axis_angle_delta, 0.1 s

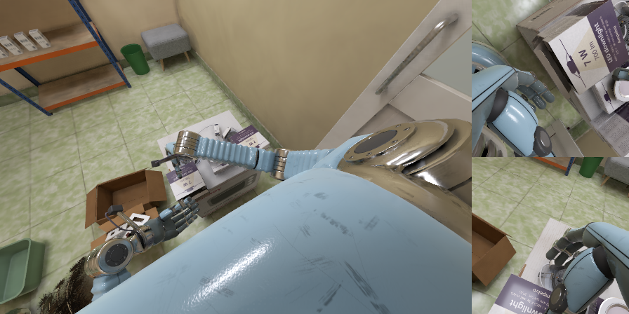R 480 27 718, -30 32 -90, 95 1 -32, 108, tips 16 23 126, 25 155 127, 7 155 127, -11 156 122, -28 156 103. L 297 34 744, 13 -99 0, -17 -3 99, 108, tips 16 -23 126, 25 -155 127, 6 -155 127, -11 -156 122, -28 -156 103. Camera 110 -35 1300, 41 -26 -88, -53 -85 0

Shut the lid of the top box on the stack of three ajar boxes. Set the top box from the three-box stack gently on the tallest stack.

right position: -0.2 0.0 -1.4; rotation: -0.67 0.19 0.72 0.1
left position: 0.1 -0.1 -1.3; rotation: 0.10 1.00 0.00 1.1
